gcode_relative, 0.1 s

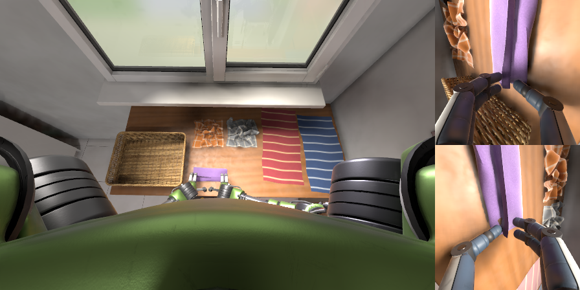R 253 -36 33, 69 0 -72, 72 -5 69, 18, tips 0 -18 145, 12 17 147, -12 17 146. L 258 142 32, 69 0 -72, -72 6 -69, 19, tips 0 18 146, 12 -17 147, -12 -17 147. Base. Head 0 69. Camera 86 0 1027, 36 0 -93, 0 -100 0

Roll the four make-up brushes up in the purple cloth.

T1 G91 G1 X-3.9 Y-0.9 Z-0.3 A0.0 B1.0 C0.0 S30.1
T1 M100 (thumb) 0.0 -9.0 -0.3
T1 M100 (index) 0.0 8.3 0.6
T1 M100 (middle) 0.0 8.9 -0.3
T2 G91 G1 X-3.9 Y0.2 Z0.6 A0.0 B1.0 C0.0 S23.9
T2 M100 (thumb) 0.0 3.8 -0.1
T2 M100 (index) 0.0 -4.1 0.0
T2 M100 (middle) 0.0 -3.7 0.5
